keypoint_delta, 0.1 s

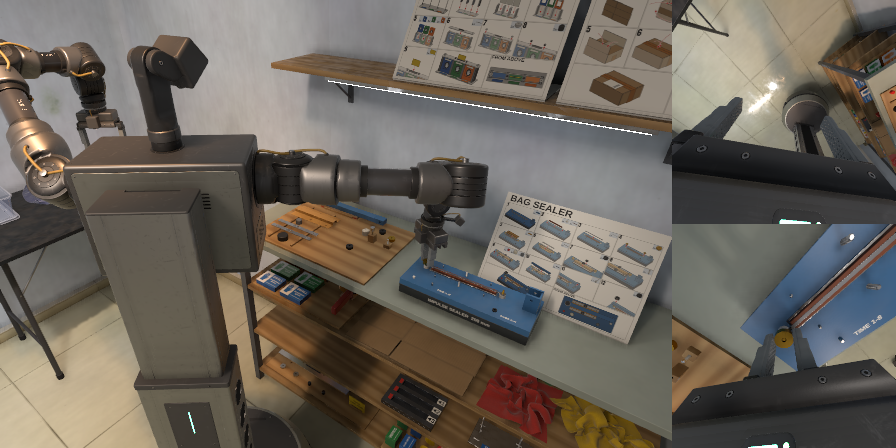R 278 779 1073, 0 100 -1, 37 0 -93, 25. L -754 505 1329, 0 100 0, 100 0 3, 110. Base. Camera 864, 0 52 86, 100 1 0

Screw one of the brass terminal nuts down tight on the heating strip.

R500499500497500510504500491 L499500500501500501501501500 B500500500
